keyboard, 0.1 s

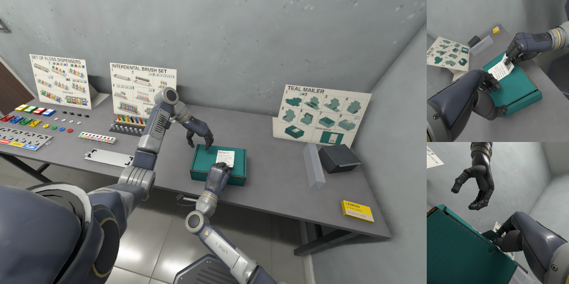R 41 561 372, 45 45 78, 11 -89 45, 0, tips 15 43 124, 17 51 125, 6 45 63, -10 43 56, -22 42 51. L -60 531 454, -1 100 -9, -99 0 14, 43, tips 15 -18 124, 21 -76 125, 4 -76 125, -13 -77 122, -28 -79 109. Base. Camera 662, 0 74 67, 100 0 0

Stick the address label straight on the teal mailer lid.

L> d23 f5 s5
